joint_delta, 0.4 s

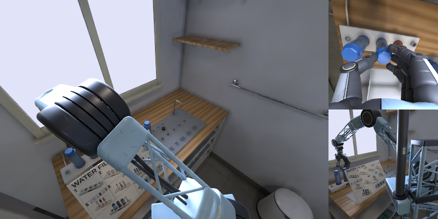R joints -66 40 -17 79 7 62 95, 519 623 1016, 6 -6 -100, 70 -71 8, 34, tips 0 -27 175, 30 20 176, 0 30 179, -30 21 176. Torso joints 476. Base. Camera 25 195 1637, 76 -8 -64, -10 -99 0

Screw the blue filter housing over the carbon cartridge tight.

R459534409465585557888485t500508497i500500500m500488497r500500500 B500500500
